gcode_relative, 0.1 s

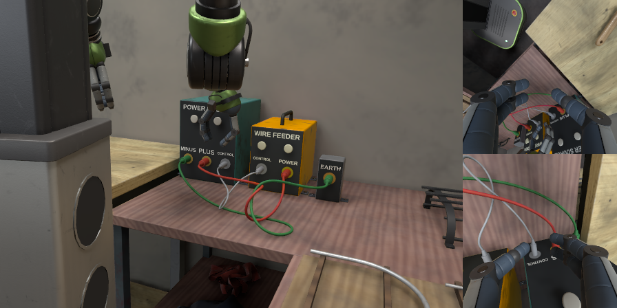R 607 -177 1015, 17 21 -96, 31 91 26, 30, tips 0 -24 145, 12 23 147, -12 23 147. L 455 84 1123, 9 -19 -98, 92 39 1, 33, tips 0 26 145, 12 -24 147, -12 -24 147. Base. Camera -425 -260 1219, 97 4 -23, 5 -100 4

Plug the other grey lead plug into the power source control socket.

M2
